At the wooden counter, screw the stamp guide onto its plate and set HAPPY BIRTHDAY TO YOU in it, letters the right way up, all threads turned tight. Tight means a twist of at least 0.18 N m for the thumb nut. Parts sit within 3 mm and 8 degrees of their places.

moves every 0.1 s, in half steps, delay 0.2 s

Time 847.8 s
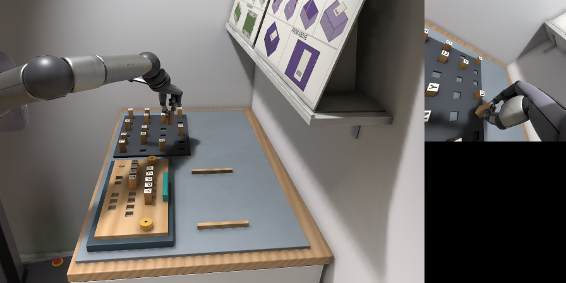C528 R469605494500600500549500587005t513526604i513550605m506537554r491535548e419555410

R481498411498420500500
R483498411498420500500
R481498411500422500500
R481500411500422500500
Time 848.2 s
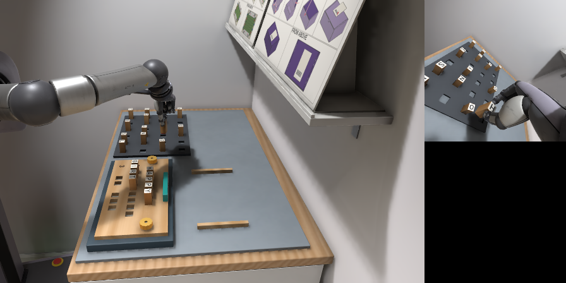C528 R465605476500600500499500600006t513526604i513550605m506538553r491536547e416563402

R481498411500422500500
R483498411500422500500
R483498411500422500500
R483500411498422500500
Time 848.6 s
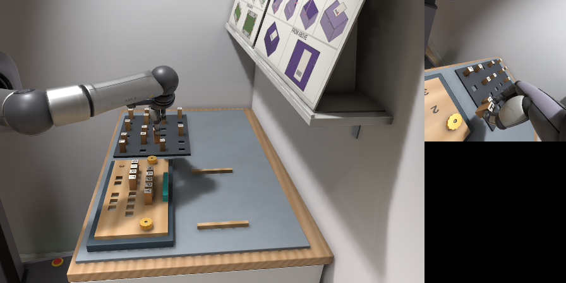C528 R462605460500600501455499589006t513526604i513550605m506538553r491536547e415565399

R481500411498422500500
R481500411498422500500e500504500
R481498411498422500500e498504498
R483498411498422500500e494492497
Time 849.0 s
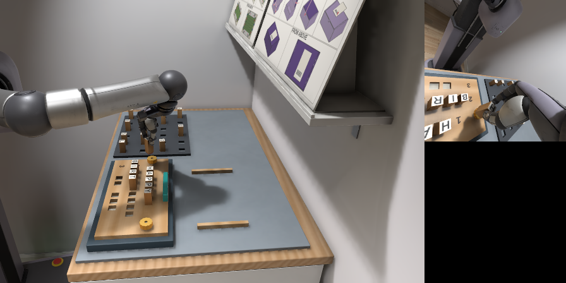C528 R460605447500600501424499564006t513526604i513550605m506538553r491536547e415566399

R484498415496424499500e494468501
R483498417496426499500e485438503
R483498421496430499500e481428504
R482498423498434500500e477434502
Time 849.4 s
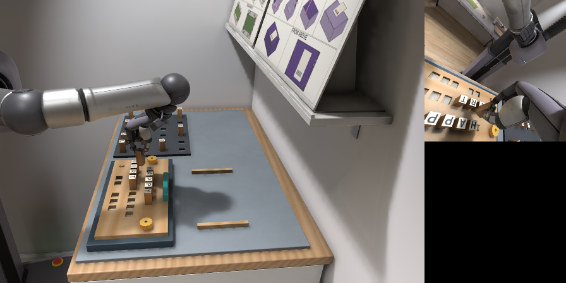C528 R457606430500600500402500519006t513526604i513550605m506538553r491536547e414562399

R485500438500448500500e482456499
R490506455500464500500
R494522477498480500500
R498542491
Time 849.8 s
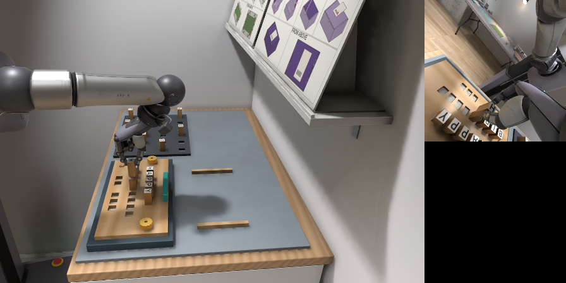C528 R455606420500600501400500492006t513526604i513550605m506538553r491536547e411553399

R498548500
R500542502
R498526502
hold
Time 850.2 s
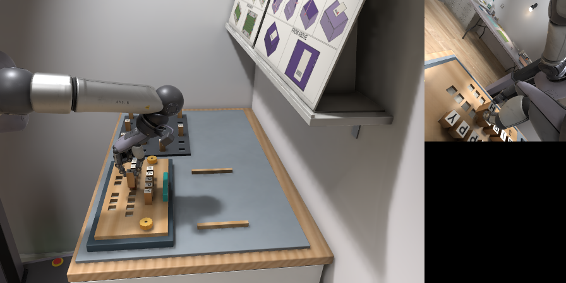C528 R454613419500600500401500488006t513526604i513550605m506538553r491536547e411555398

R498502502
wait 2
R500500502500498500500
R498504502
R498510502502496500500
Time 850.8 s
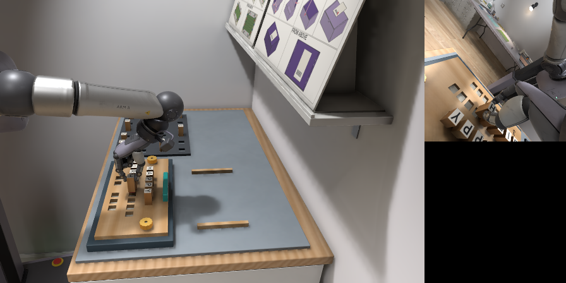C528 R455615419500600500401500488006t513526604i513550605m506538553r491536547e411555398

R498512502
R498512502
R498512502
R498512502
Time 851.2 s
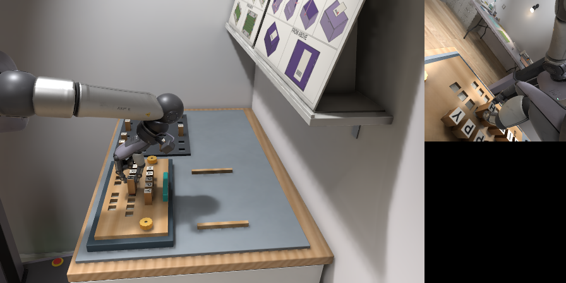C528 R454617419500600500401500486006t513526604i513550605m506538553r491536547e412556399

R498512502
R498512502
hold
hold
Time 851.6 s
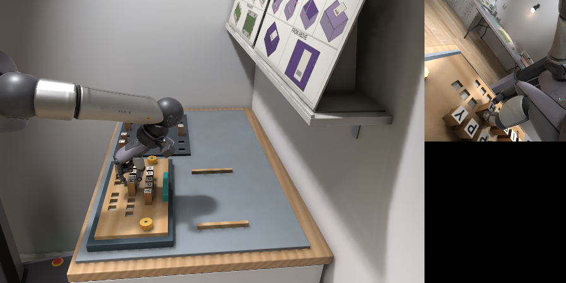C528 R454619419500600501401500486006t513526604i513550605m506538553r491536547e412557399

hold
Rt502510497i502490497
Rt500503499i500497499
Rt500499500i500501500
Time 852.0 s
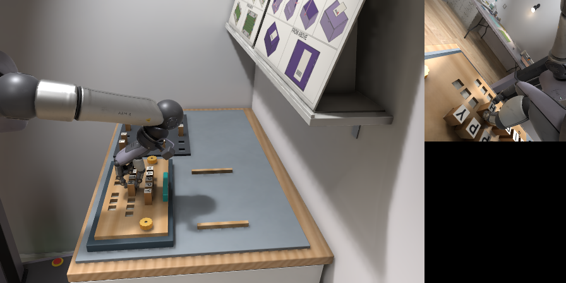C528 R454620419500600501401500486006t513526604i513550605m506538553r491536547e412557399

Rt500498500i500502500
Rt500497500i500503500
R500498502t500496500i500505500
Rt500494500i500507500m500501503r500499504
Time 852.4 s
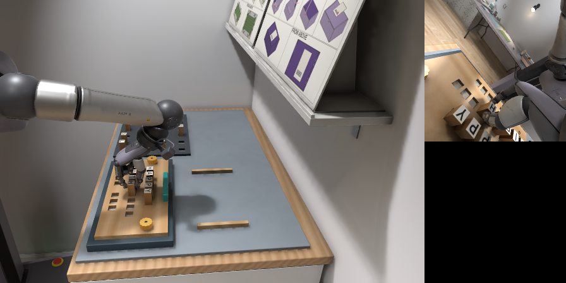C528 R454620419500600501401500486010t513523604i513553606m506538553r491536547e412557399

Rt500497500m500499506r500498505
Rm500500505r500498506
Rm500500505r500499504
Rm500499504r500500503
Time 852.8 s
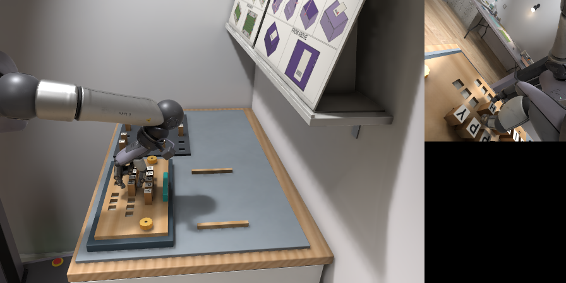C528 R454620419500600501401500486017t513519604i513559606m506538558r492534553e412557399

Rr500500502
R498496502m500500501
R498482502m500500501
R498468502
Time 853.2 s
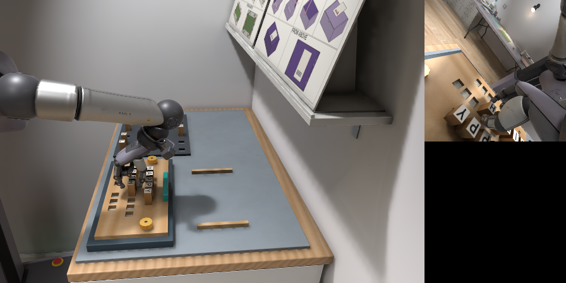C528 R454620419500600501401500486017t513519604i513560606m506537562r492534555e412557399

R498464502
R498470502498502500500
R500482502498510500500
R500492502500520500500
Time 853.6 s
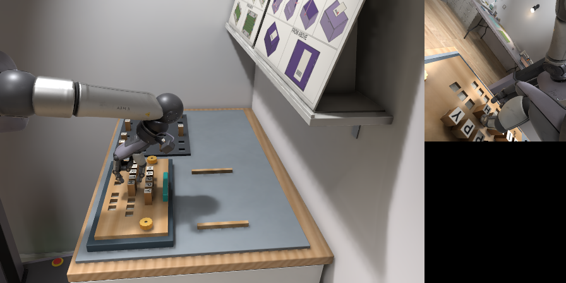C528 R454615419500600500401500486017t513519604i513560606m506536562r492534555e411555398

R500496502500534500500
R498498500500546500500
R498498500500552500500
R498498502500556500500
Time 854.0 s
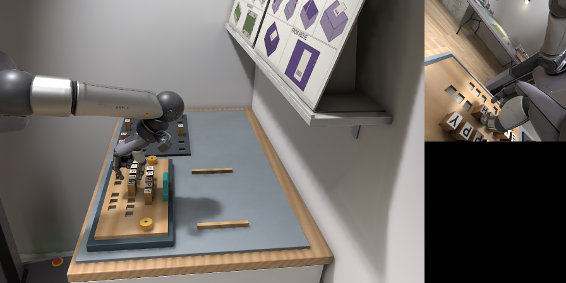C528 R454614419500600500400500503017t513519604i513560606m506536562r492534555e411555398

R498498502500556500500
R498498502500558500500
R498498502500556500500
R498498502500556500500
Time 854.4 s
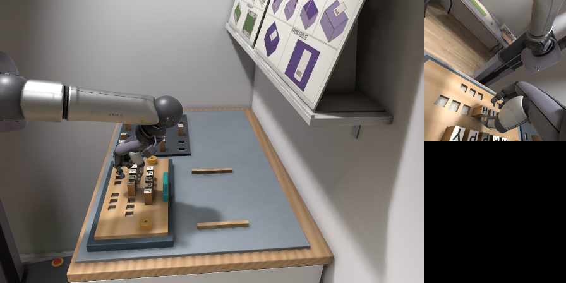C528 R454614419500600500408500540017t513519604i513560606m506536562r492534555e408557394

R500498502500556500500e472522468
R500498502500558500500
R498498502500558500500
R498498502500556500500
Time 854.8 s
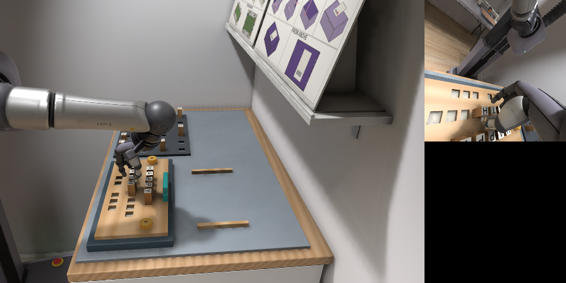C528 R454614419500600500427500568017t513519604i513560606m506536562r492534555e404560389

R497498504500556500500
R497500507500556500500
R495500515500556500500
R492498523500556500500
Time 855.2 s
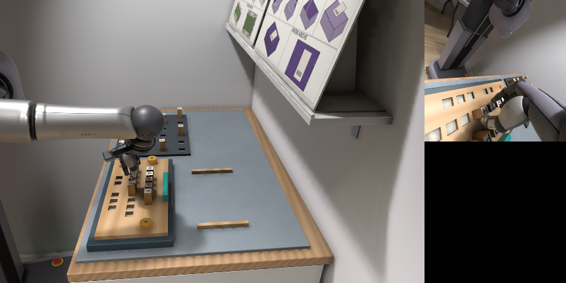C528 R454614419500600500450500587017t513519604i513560606m506536562r492534555e398564384

R490498533500556500500
R488498542500558500500
R486498552502558500500
R484498560502558500500
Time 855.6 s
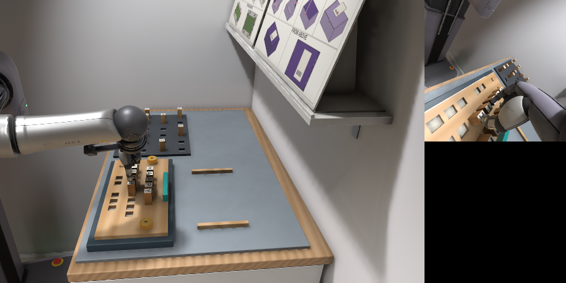C528 R453614425500600500486500599017t513519604i513560606m506536562r492534555e390571378

R484498570500556500500
R485498579500556500500
R486498591500558500500
R489498600500558500500
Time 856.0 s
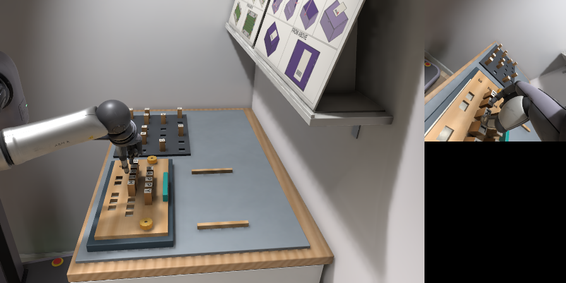C528 R450614435500600500515500599017t513519604i513560606m506536562r492534555e386579376

R494500607502558500500
R501500610502558500500
R511498614502558498500
R520498616500558500500
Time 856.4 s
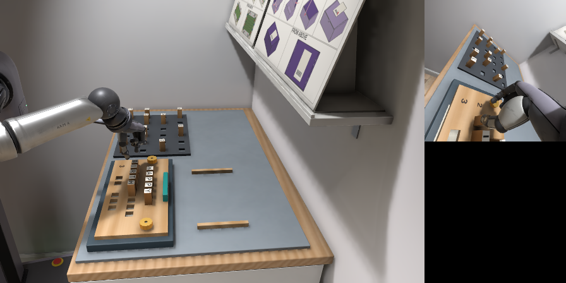C528 R450614452500600500548500588017t513519604i513560606m506536562r492534555e389573378

R530500620500556500500
R538502621502556500500e589384619
R547500625502556500500e589408639
R557500627502558498500e585432653
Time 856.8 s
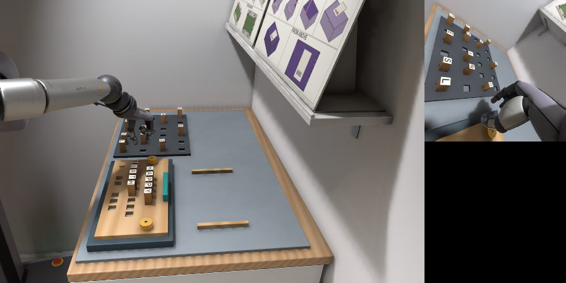C528 R454614472500600499574501567017t513519604i513560606m506536562r492534555e403551392

R565500629500558498500
R571500630500558498500
R573498628500556498500
R569498619502552498500
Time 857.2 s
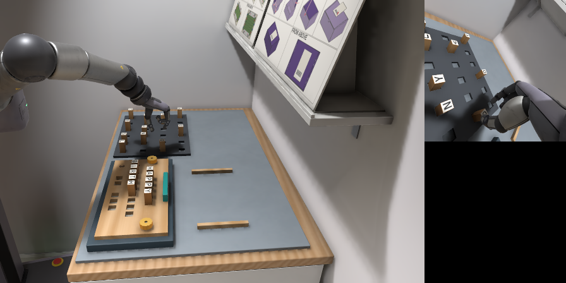C528 R466614496500600499594501535017t513519604i513560606m506536562r492534555e417541419

R557498597502542498500
R540500569500530498500
R521506539500518498500
R509516518e507518526
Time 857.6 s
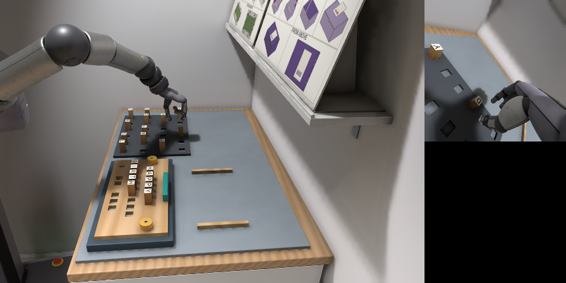C528 R475614510500600500599500514017t513519604i513560606m506536562r492534555e422542443

R501536504e510522510
R500550500
R500550500500500500500
R498540500
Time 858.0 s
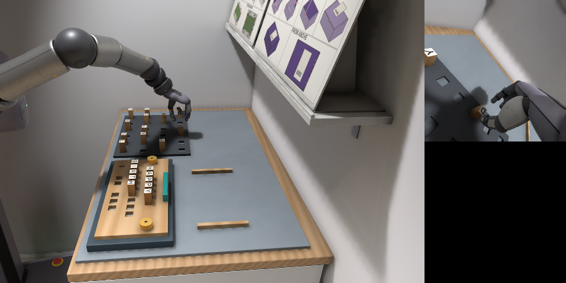C528 R476619513500600500599500510017t513519604i513560606m506536562r492534555e423546447

R498522502
hold
hold
hold
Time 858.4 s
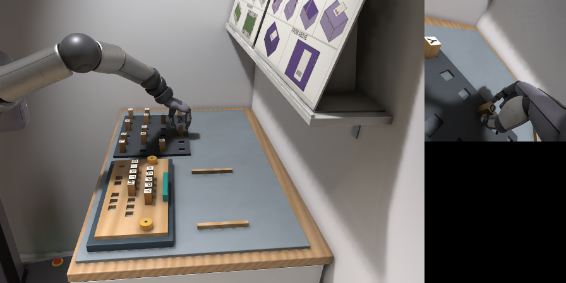C528 R476625513500600500599500510017t513519604i513560606m506536562r492534555e424548448

R498498500500496500500t500505500i500494500
R498498500500494500500
R500498500500494500500i500494500
Rt500504500i500494500
Rt500504500i500494500
